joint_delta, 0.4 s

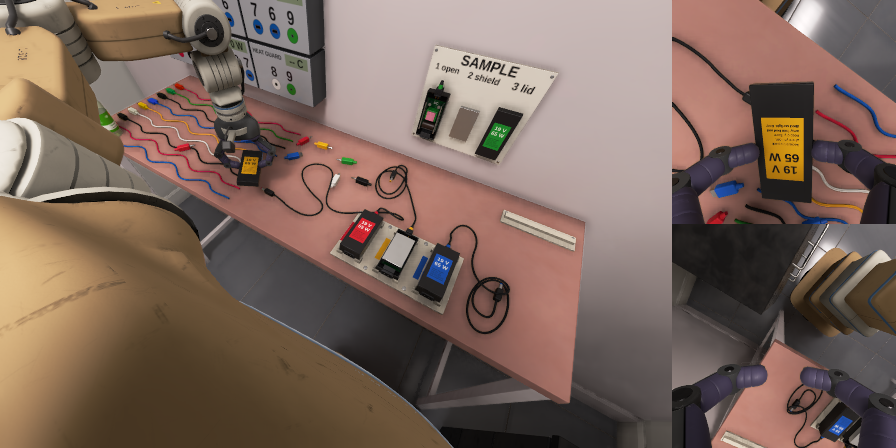R joints 135 36 -112 132 -70 30 55, 291 -234 206, 0 0 -100, -64 77 0, 27, tips 0 -22 130, 0 21 130. L joints 112 79 -117 95 -84 2 61, 302 547 67, 0 1 -100, -71 70 1, 43, tips 0 31 130, 0 -29 131. Torso joints 602. Base. Head 42 54. Camera 70 51 525, 43 39 -81, 67 -74 0

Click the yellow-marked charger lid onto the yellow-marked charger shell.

R505500503499498507499499t500500500i500500500 L508387468654553520646485t500494498i500510496 T497 B500500500
